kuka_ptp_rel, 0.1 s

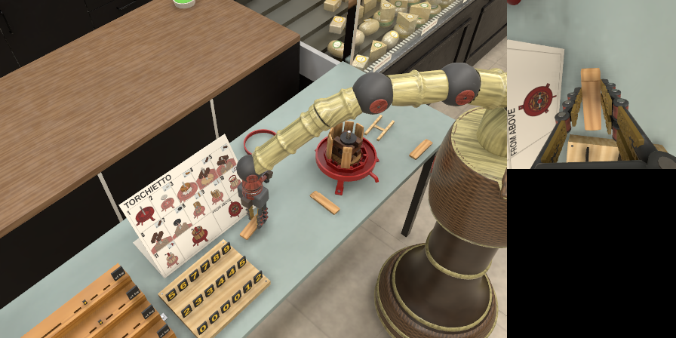R joints -32 72 5 53 -3 51 -45, 702 408 51, 0 -4 -100, -98 19 -1, 31. Torso joints 415. Base. Camera 249 1228 1415, 31 -57 -76, -91 -42 -5

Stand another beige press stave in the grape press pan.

PTP_REL {A1 -1.42, A2 -2.81, A3 1.20, A4 3.51, A5 -5.41, A6 1.54, A7 0.64}
GRIP(21.0)
